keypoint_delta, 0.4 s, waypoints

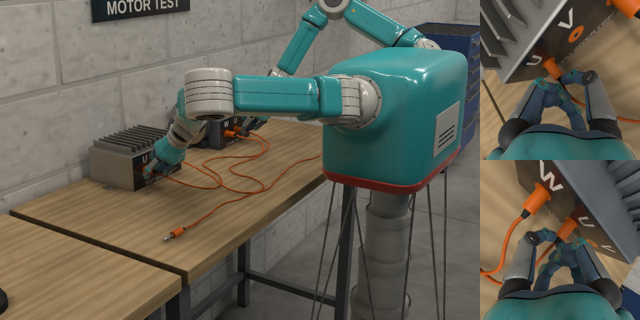R 23 550 1828, -46 84 28, 52 0 86, 2, tips 0 -14 122, -12 0 96, 0 1 115, 17 0 76. L -221 548 1432, -51 80 33, 54 -1 84, 27, tips 0 11 117, -12 0 97, 0 -29 123, 17 0 76. Base. Camera 600, 0 34 94, 100 -1 0

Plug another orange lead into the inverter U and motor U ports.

R500498499488502478514502521t500484500i494500488m500510502r500500503 L500500500498500496502500504t500497494i494500488m500500500r500500503 B500500500
